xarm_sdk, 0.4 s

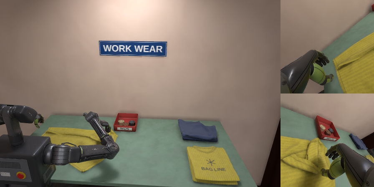R 538 -310 101, 5 0 -100, 80 -60 4, 46, tips 15 16 124, 21 77 125, 4 78 125, -12 77 121, -28 79 109. L 570 219 128, 26 -1 -96, -96 3 -27, 40, tips 15 -19 124, 21 -75 125, 4 -75 126, -13 -75 121, -27 -77 109. Base. Camera -820 -708 994, 92 7 -37, 8 -100 0
right.set_servo_cartesian([538.1, -310.0, 101.0, 177.5, -1.8, 53.0])
right.set_gripper_position(408)
right.move_thumb(14.6, 16.4, 124.2)
right.move_index(20.8, 77.4, 125.0)
right.move_middle(3.8, 77.6, 125.0)
right.move_ring(-12.5, 77.4, 121.3)
right.move_little(-28.0, 79.5, 109.1)
left.set_servo_cartesian([569.8, 219.4, 128.0, -164.6, -0.2, -92.1])
left.set_gripper_position(358)
left.move_thumb(15.0, -19.2, 124.4)
left.move_index(20.9, -74.7, 125.1)
left.move_middle(3.8, -74.5, 125.6)
left.move_ring(-12.6, -74.6, 121.2)
left.move_little(-27.2, -76.7, 109.3)
base.move(0.0, 0.0, 0.0)

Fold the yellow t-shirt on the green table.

right.set_servo_cartesian([530.4, -293.5, 62.5, 179.3, -0.8, 54.6])
right.set_gripper_position(410)
right.move_thumb(14.7, 16.2, 124.2)
right.move_index(20.8, 77.6, 125.0)
right.move_middle(3.8, 77.7, 125.0)
right.move_ring(-12.4, 77.6, 121.3)
right.move_little(-28.0, 79.7, 109.1)
left.set_servo_cartesian([569.8, 219.3, 128.0, -164.6, -0.2, -92.1])
left.move_thumb(15.1, -18.5, 124.5)
left.move_middle(3.8, -74.7, 125.6)
left.move_little(-27.5, -75.9, 109.6)
base.move(0.1, 0.2, 0.0)
